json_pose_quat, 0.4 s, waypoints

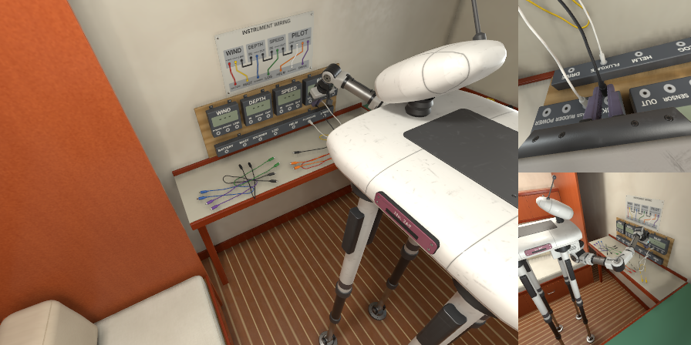R 847 -187 993, 49 1 -87, 0 100 1, 12. Base. Camera -188 524 1705, 69 -24 -68, -42 -90 -11
{"arm": {"position": [0.847, -0.187, 0.993], "rotation": [0.255, -0.001, 0.967, 0.003], "gripper": 0.012}, "base": [0.000, 0.000, 0.000]}

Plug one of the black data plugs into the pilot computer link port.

{"arm": {"position": [0.867, -0.186, 0.993], "rotation": [0.260, -0.005, 0.966, 0.003], "gripper": 0.000}}
